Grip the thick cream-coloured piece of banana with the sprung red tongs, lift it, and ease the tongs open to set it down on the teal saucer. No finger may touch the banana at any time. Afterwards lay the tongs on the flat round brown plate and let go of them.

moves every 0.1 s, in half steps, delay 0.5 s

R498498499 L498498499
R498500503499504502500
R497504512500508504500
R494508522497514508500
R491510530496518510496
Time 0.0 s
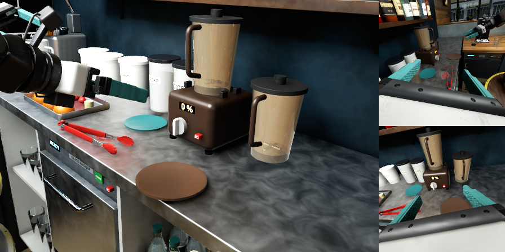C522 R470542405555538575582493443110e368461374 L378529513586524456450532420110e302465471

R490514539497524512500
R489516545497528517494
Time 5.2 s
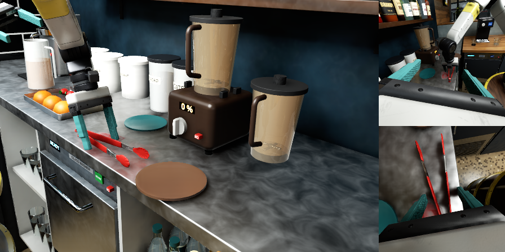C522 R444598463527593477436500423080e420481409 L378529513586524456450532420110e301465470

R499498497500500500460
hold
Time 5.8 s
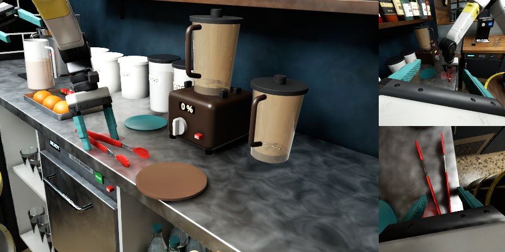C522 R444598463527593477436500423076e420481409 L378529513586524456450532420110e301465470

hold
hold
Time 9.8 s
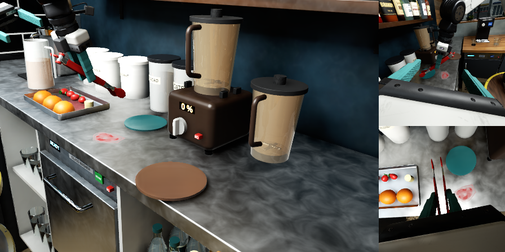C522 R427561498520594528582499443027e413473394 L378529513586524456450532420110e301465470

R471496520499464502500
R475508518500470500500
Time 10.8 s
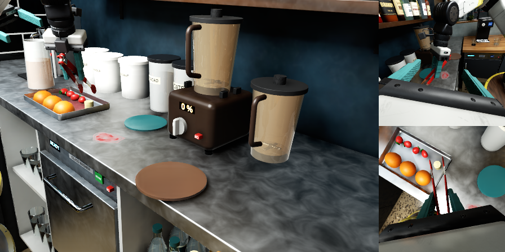C522 R414564509501594533600500498034e427484400 L378529513586524456450532420110e301465470

hold
hold
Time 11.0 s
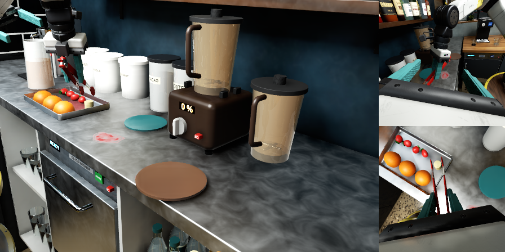C522 R414565509501594534600500499030e428485400 L378529513586524456450532420110e301465470

hold
R498512499
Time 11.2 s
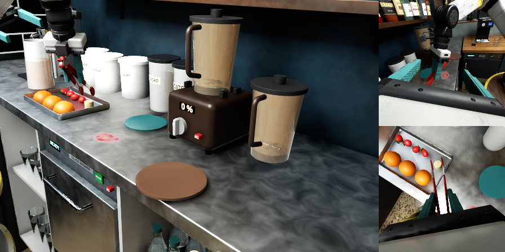C522 R414565509501594534600500499030e428485400 L378529513586524456450532420110e301465470

R499526502
R500536504
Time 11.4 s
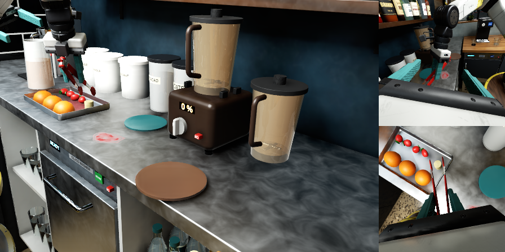C522 R414565509501594534600500499033e428485400 L378529513586524456450532420110e301465470

R499538506
R498530503
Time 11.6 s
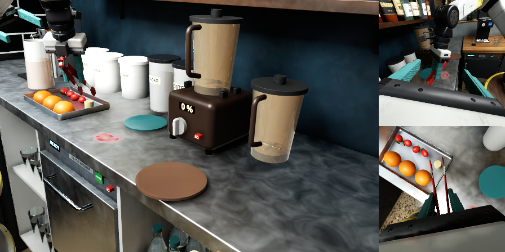C522 R414565509501594534600500499033e428485400 L378529513586524456450532420110e301465470

R499520502
R500510500
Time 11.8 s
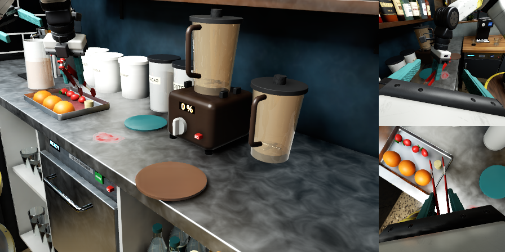C522 R413567509500594534600500499033e428485401 L378529513586524456450532420110e301465470

hold
hold
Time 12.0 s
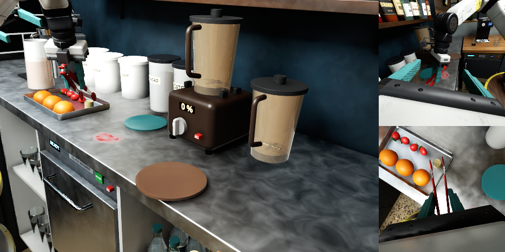C522 R414571510500594534600500499033e429486402 L378529513586524456450532420110e301465470

hold
hold
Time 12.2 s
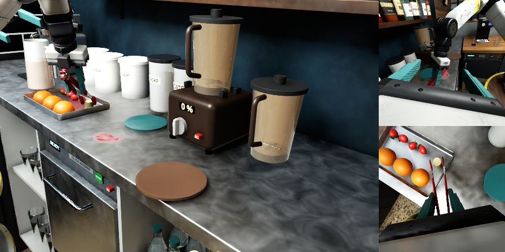C522 R413575511500594534600500499033e430487404 L378529513586524456450532420110e301465470

R499496497500500500490
hold
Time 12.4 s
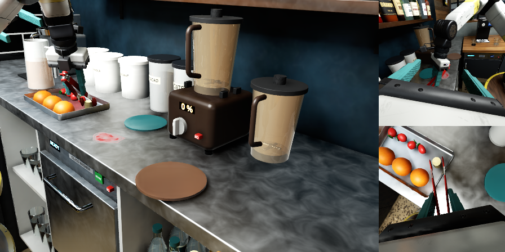C522 R414576511500594534600500499033e430488404 L378529513586524456450532420110e301465470

hold
hold
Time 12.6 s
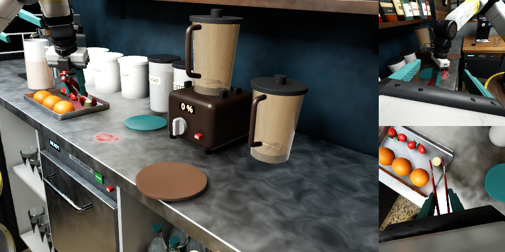C522 R414576511500594534600500499033e430488404 L378529513586524456450532420110e301465470

hold
hold
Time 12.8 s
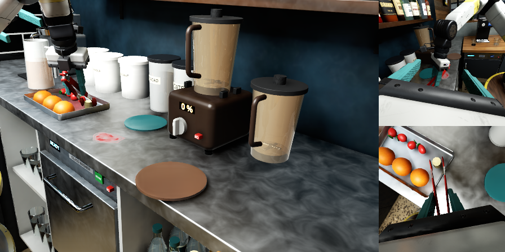C522 R414576511501594534600500499033e430488404 L378529513586524456450532420110e301465470

hold
R499486497500500500494
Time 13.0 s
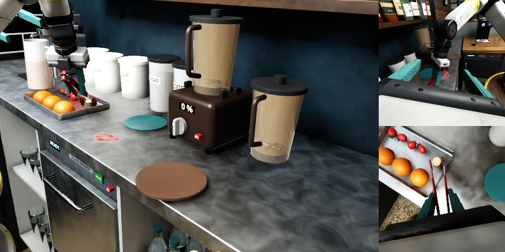C522 R414575511500594534600500499033e430488404 L378529513586524456450532420110e301465470

R499470497
R499450497e496494491
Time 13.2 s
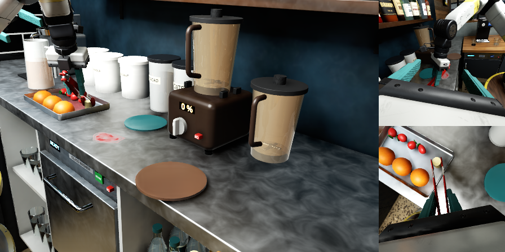C522 R414575511500594534600500499028e430488404 L378529513586524456450532420110e301465470

R502438497503504499500e492490486
R510442495503512499500
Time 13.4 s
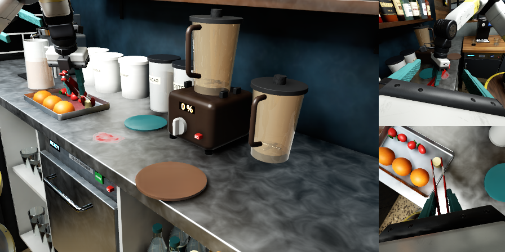C522 R414575511500594534600500499028e430488404 L378529513586524456450532420110e301465470

R515454491500518500500
R525470487500526500500
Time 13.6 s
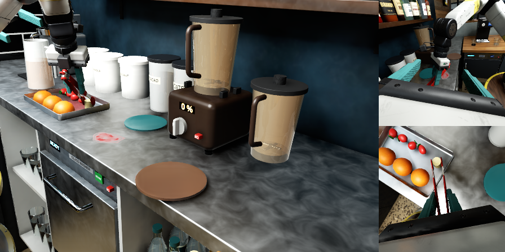C522 R414574511500594533600500499028e430487404 L378529513586524456450532420110e301465470

R531488484500534500500
R535496482500536500500
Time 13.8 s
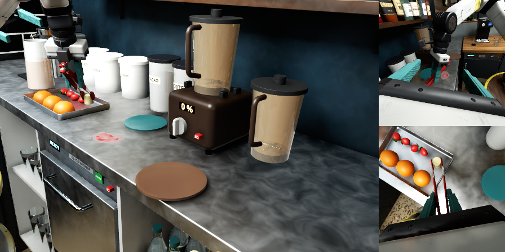C522 R414568511501594534600500498028e429487403 L378529513586524456450532420110e301465470

R533498481501536498500
R533500481501536498500
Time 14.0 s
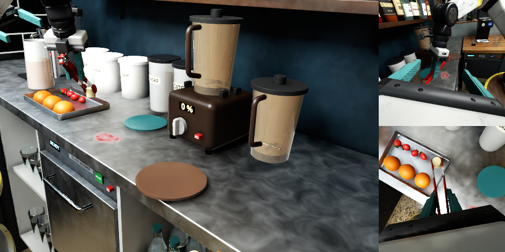C522 R415562510503594534600500493028e428485401 L378529513586524456450532420110e301465470

R532500482500536500500
R533498481500538500500
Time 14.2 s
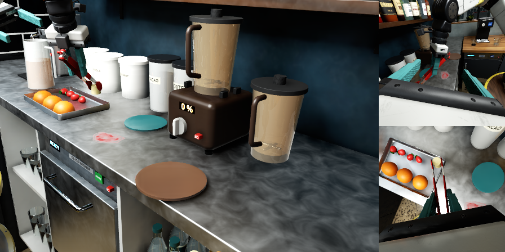C522 R418560509506594533598500482028e425482400 L378529513586524456450532420110e301465470

R533498481501538498500
R533498481501536498500
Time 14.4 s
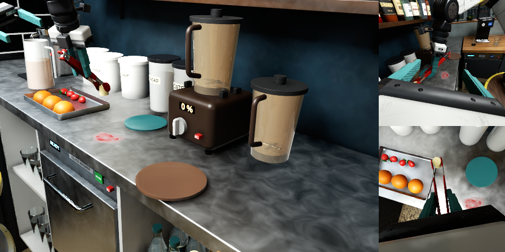C522 R422560507511594532595500468028e422480399 L378529513586524456450532420110e301465470

R533500481500536500500
R533498481502538501500
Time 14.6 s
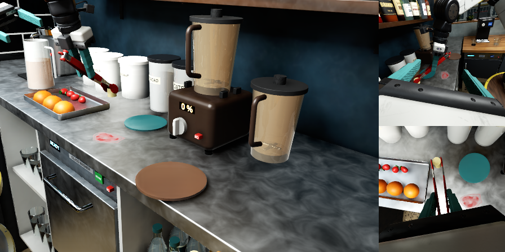C522 R426560505515594530590500456028e419478398 L378529513586524456450532420110e301465470

R533498481503538499500
R530502481501534498500
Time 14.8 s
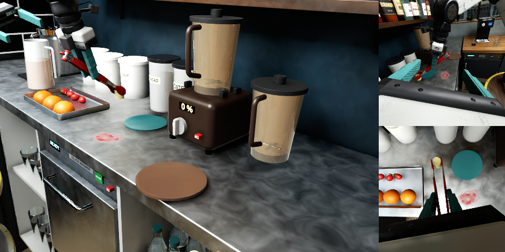C522 R429560503519594528582500443028e417477398 L378529513586524456450532420110e301465470

R528510482498530499500
R521522485500524500500
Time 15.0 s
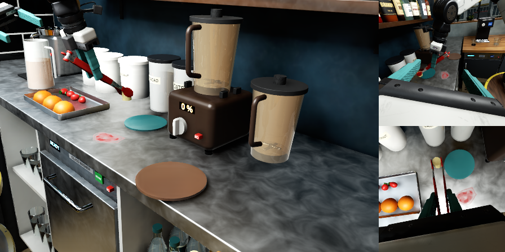C522 R433560501523594525574500432028e415475399 L378529513586524456450532420110e301465470

R515532488501518498500
R507536493
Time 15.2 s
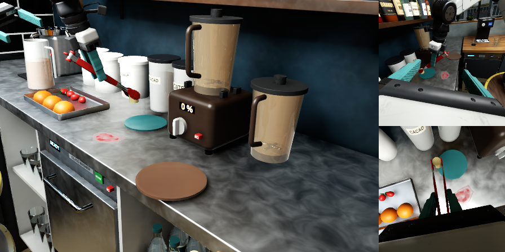C522 R437560499526594522563501422028e414475399 L378529513586524456450532420110e301465470

R501530498500502500500
R499516497
